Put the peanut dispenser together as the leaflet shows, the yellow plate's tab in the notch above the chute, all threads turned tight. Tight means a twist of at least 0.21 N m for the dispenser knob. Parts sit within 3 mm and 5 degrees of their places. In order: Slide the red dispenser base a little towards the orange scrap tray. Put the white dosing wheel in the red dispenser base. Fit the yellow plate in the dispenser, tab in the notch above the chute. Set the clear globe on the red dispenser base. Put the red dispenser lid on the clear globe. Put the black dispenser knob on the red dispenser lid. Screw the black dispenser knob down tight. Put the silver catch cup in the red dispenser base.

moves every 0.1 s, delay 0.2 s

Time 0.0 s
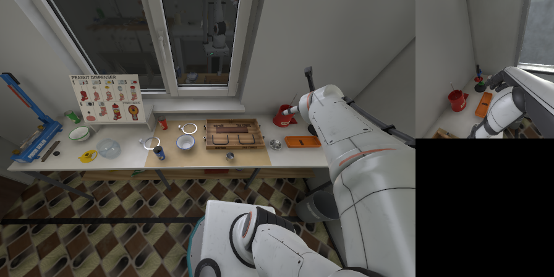C552 R602603369502578563600493506136t521485675i530648677m506649678r482650673l460647646e524536231

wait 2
Ri501500500m501500500r500485502l500497502
Ri503500500m502500500r501441491l502469509
Rm503500500r502417458l509424494
Ri502501500r503432425l510415454
Rr502471436l506448436
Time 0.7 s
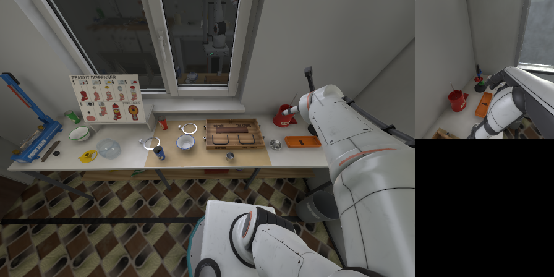C552 R602603369502578563600493506136t521485675i531648677m507649678r482624674l461637651e524536231

Ri501500500r501495468l501487452
Rl500502483
Ri500499500r501500497l501502492
R503501503499499500500i500498500
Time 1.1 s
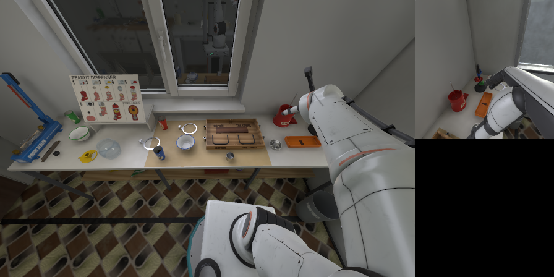C552 R602603369502578563600493506136t521484675i533647677m509649678r485557596l469554590e524536231

R508503509499498500500t500510503i500496501m500495501r500501497
R515506518498496500500t500503501i501502499m500497500r500501500
R523510526496493501500t500506501i500504499m500497500l500500499
R528512532495491501500t500516503i500497500m500491500r500500497l500500497
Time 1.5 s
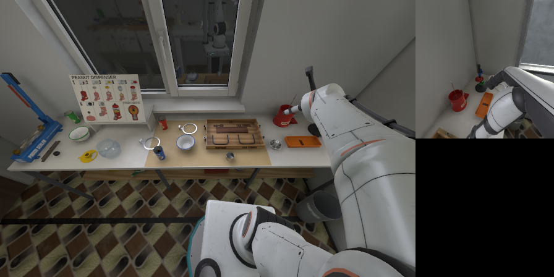C552 R604604371500579562599493509132t521489677i533638680m509646678r486557593l470555585e525535234

R531513535494490500500t500503501i500506499m500499500r500499500l501500500
R532514536495490499500t500494499r500500501l500500501
R533514536495490499500
R533515535496489499500
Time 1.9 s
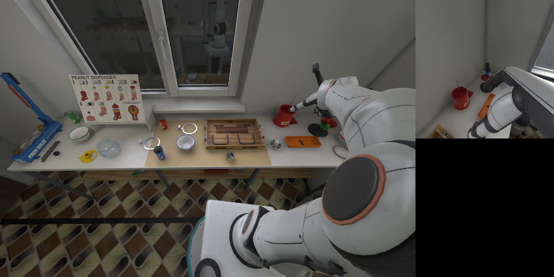C552 R614610383492583555598496521119t521499679i533638680m509640678r486557592l470555583e534531253

R532516534497489499500
R531518533498489499500
R531519534499488499500
R531520533500488499500
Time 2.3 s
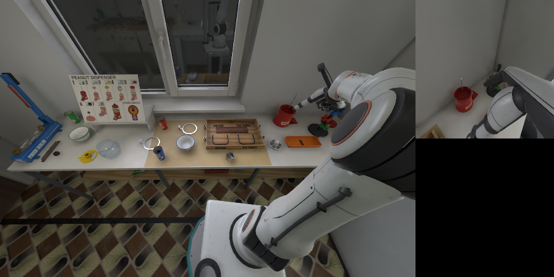C552 R627617398483587546593498538134t521489677i533644678m509644678r486557594l469555585e549534273

R530521532501489499500
R528522532501490500500
R527524532502489501500
R526524531503490501500
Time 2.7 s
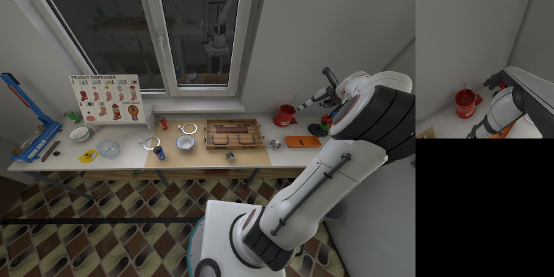C552 R642628414474589538583500556134t521489677i533644678m509644678r486557594l469555585e565544290

R524522528503492501500
R518517523503493501500
R512512515502495501500
R506505508
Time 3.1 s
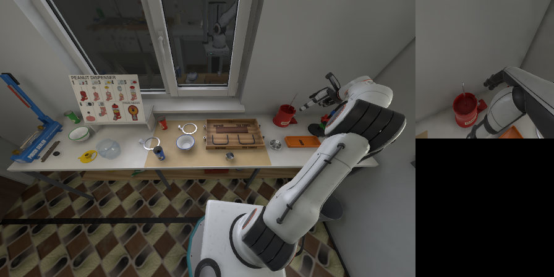C552 R652639427466587535573501569134t521489677i533644678m509644678r486557594l469555585e581560303

hold
hold
hold
hold
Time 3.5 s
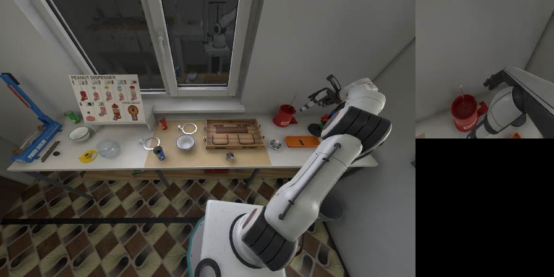C552 R655641430464587534571501571134t521489677i533644678m509644678r486557594l469555585e586569307

hold
hold
R498497499
hold
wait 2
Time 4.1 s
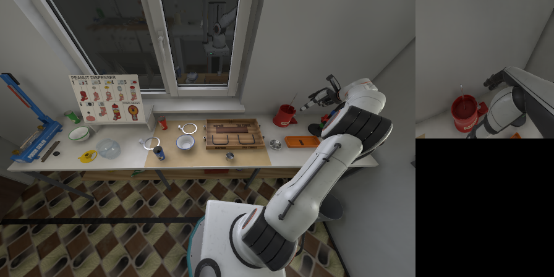C552 R654641430465587535571501571134t521489677i533644678m509644678r486557594l469555585e586568307

R498503502
R497508505
R495516511
R494521516
R492525519
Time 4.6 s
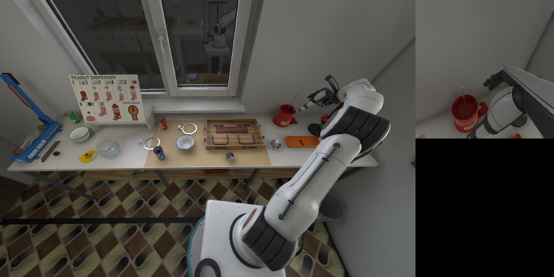C552 R654642431465587535571500571134t521489677i533644678m509644678r486557594l469555585e586569308

R492526519
R492526519
R493524518
R492523516
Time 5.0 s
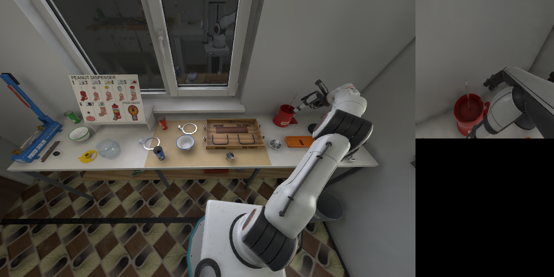C552 R652652438464587534571501571134t521489677i533644678m509644678r486557594l469555585e587577314

R492522513
R491520510
R491518508
R493515506
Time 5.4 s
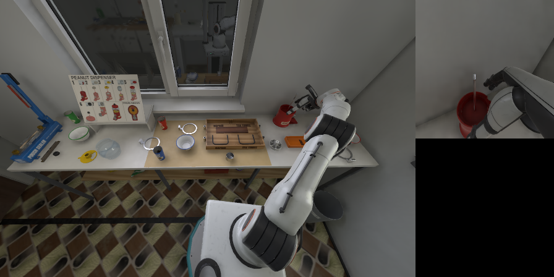C552 R648665446464587534571501571134t521489677i533644678m509644678r486557594l469555585e588586319

R494512504
R495507502
R497503501
R498501500
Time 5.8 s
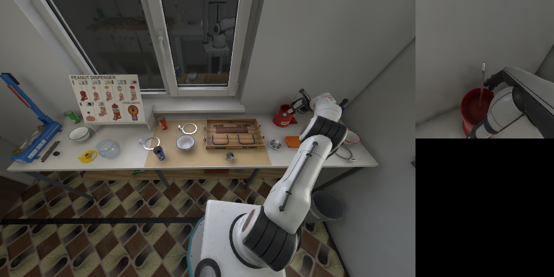C552 R645672450464587535571501571134t521489677i533644678m509644678r486557594l469555585e587589321

hold
Rt500502500i500498500m500498500
Rt500504500i500496500m500496500
Rt500504500m500496500
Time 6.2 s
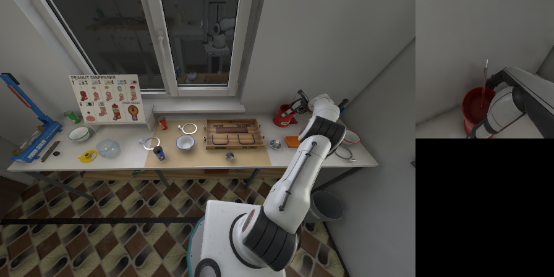C552 R645673450465587535571500571134t521489677i533644678m509644678r486557594l469555585e587590322

Rt500504500i500497500m500496500
Rt500504500i500496500m500496500
Rt500504500m500496500
Rt500504500i500497500m500496500
Rt500504500i501497500m500496500
Rt500504500i501497500m500495500
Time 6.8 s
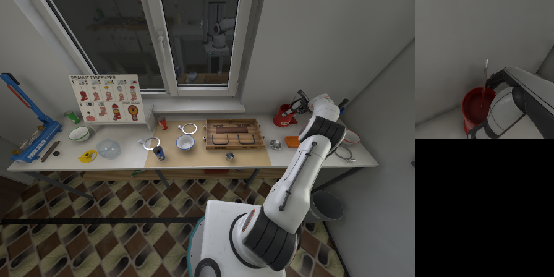C552 R645673450465587535571500571118t522498677i533636678m509637678r486557594l469555585e587590322

Rt500504500i500497500m500495500
Rt500499500i500497500m500495500
Ri500497500m500495500
Ri500497500m501500500
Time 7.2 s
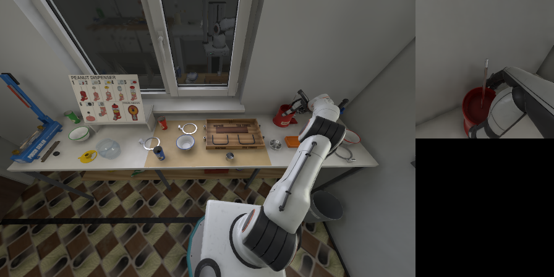C552 R645673450465587535571500571109t522501677i534632678m509630678r486557594l469555585e587590322

Ri500497500
Ri500502500
Rt500509501i500497500m500495500r500500498l501500499
Rt500519501i499492500m499490499r500500496l501501496
Rt501526500i499488500m499486498r500500496
Rr500500496l501501496
Rt501524500i499487501m500485499r500500496l501501497
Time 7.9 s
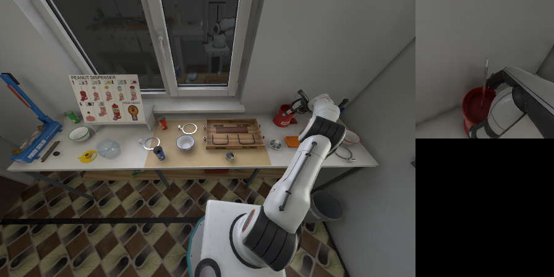C552 R645673450465587535571500570106t521502677i534630678m509630678r486557593l470556584e587590322

Rr500500496l501501497
Rr499501496l500501497
Rt500524500r499501496l500500497
R499498499r500501496l500501497
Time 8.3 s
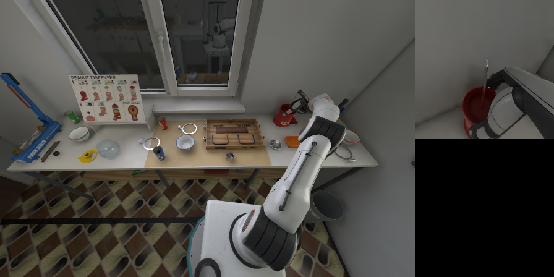C552 R645673450465587535571500571104t522504677i534629678m509629678r486557587l470557579e587590322

R499497499
R499496499r500501497l500501497
R498494498501501500500
R496492497501502500500r499502498
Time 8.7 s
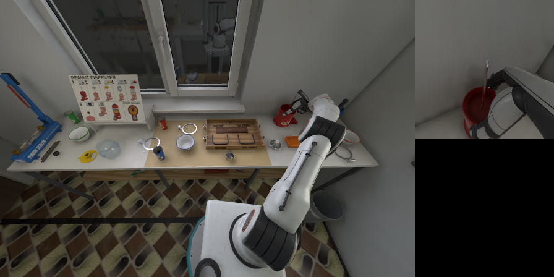C552 R645673450465587535571500570104t521504677i534629678m509629678r486558582l470558575e587590322

R494491495500504500500
R492492494500506500500
R490492493500508500500t505523500r500502499
R489492492500509500500
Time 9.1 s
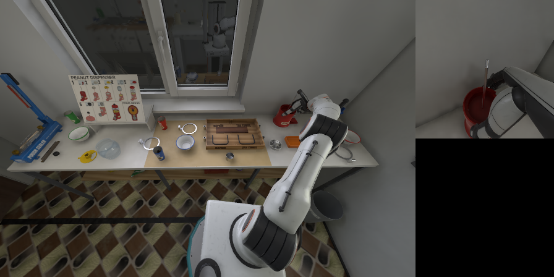C552 R644673449466587536573501568104t519505677i533630678m509630678r486560580l469559572e585586321

R490492493500508499500
R489492493500508499500
R489493493500508500500
R489493494500508500500
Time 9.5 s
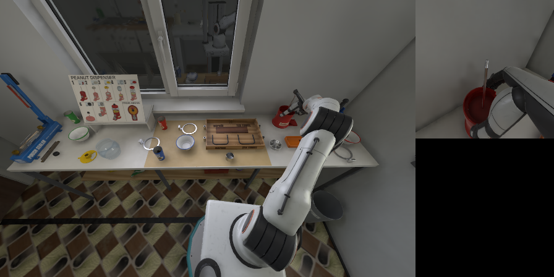C552 R641673447470587540580501560104t519505677i533629678m508630678r486561579l469559572e581578319

R490494495500507500500
R491495496500505500500t506523500
R495496497500503500500
R496498499
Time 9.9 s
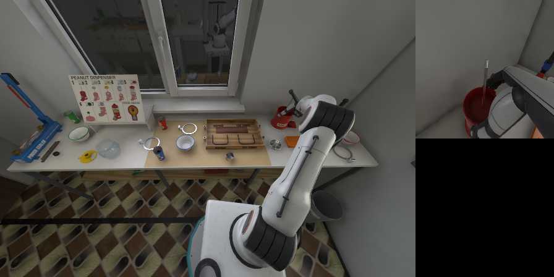C552 R637673444476587544588500548104t519505677i533630678m508630678r486561579l469559572e576572318

R497498500
R497499500
hold
hold
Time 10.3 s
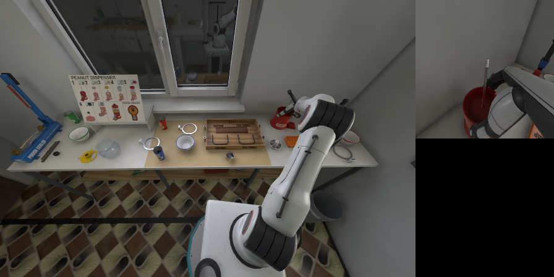C552 R637673444477587544589500545104t521505677i533630678m508630678r486561579l469559572e575571318

Rt501511500i499493500m500492499
Rt499500500i500499500m500499500
Rt500499500i500501500m500501500
Rt500498500i500501500m500501500
Rt501498500i500501500m500501500
Rt500497500i500501500m500501500
Rt500491500i500508500m501508500r500498505l501498505
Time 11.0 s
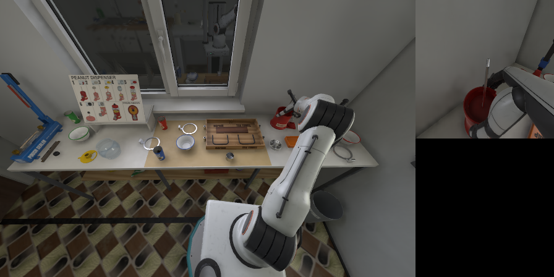C552 R637673444477587544589500545108t521504677i533633678m508633678r486561579l469559572e575571318

Rt500489500i501511500m501511500l500498505
Rt500491500i501508500r500497509l501498508
Ri500501500m500503500r500499506l501499506
R500497498t500497499i499500500m500501500r500500505l501499506
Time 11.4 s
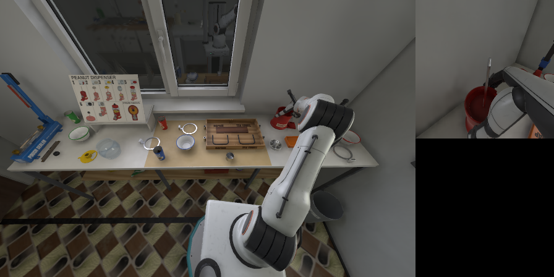C552 R636673444477587544589500546122t521496677i533640678m508639678r486560582l469558575e575571318

R501494496i500501500r500500503l500500502
R502488494r500500503l500500502
R504482491
R505476488r500499502
